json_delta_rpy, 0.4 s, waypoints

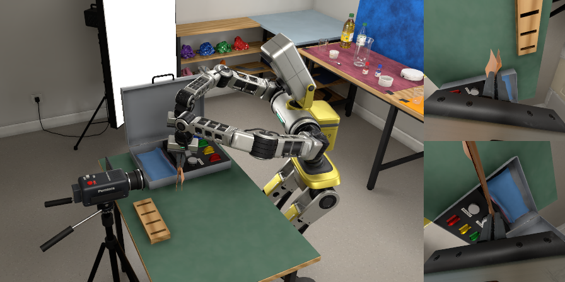R 545 -34 198, 13 -15 -98, 99 -8 15, 3. L 555 150 199, 9 -16 -98, 98 -16 12, 3. Base. Camera 684 1430 1130, -16 -83 -54, -98 17 3

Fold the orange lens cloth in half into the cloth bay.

{"right": {"position": {"x": 42.3, "y": -48.1, "z": 0.0}, "rotation": {"roll": -0.5, "pitch": -5.8, "yaw": 9.9}, "grip": 0.06}, "left": {"position": {"x": 12.7, "y": -42.9, "z": 0.0}, "rotation": {"roll": -0.4, "pitch": -6.9, "yaw": 13.1}, "grip": 0.05}}
